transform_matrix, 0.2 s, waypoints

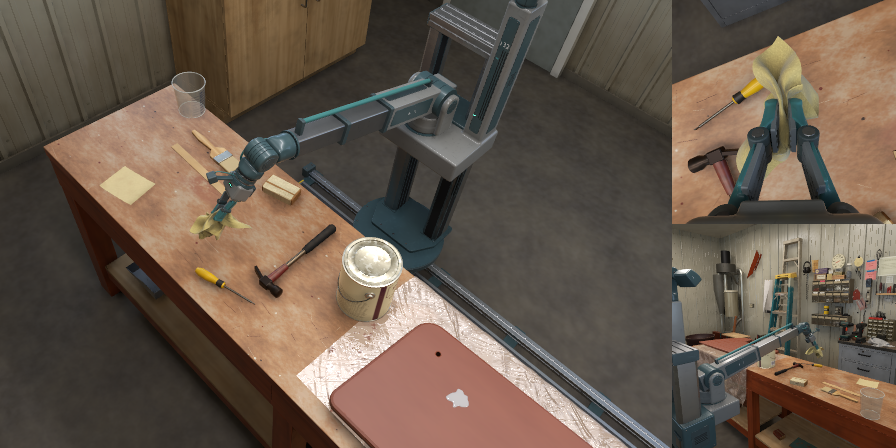R 961 -72 1085, 54 -19 -82, -34 -94 0, 7. Base. Camera 1580 803 2383, -50 -37 -78, -68 72 9
matrix: 0.771 -0.338 0.539 0.961 -0.279 -0.941 -0.192 -0.072 0.572 -0.002 -0.820 1.085; gripper: 0.007
base: 0.000 0.000 0.000

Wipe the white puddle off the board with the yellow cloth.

matrix: 0.772 -0.337 0.539 0.961 -0.279 -0.941 -0.190 -0.073 0.571 -0.004 -0.821 1.085; gripper: 0.005
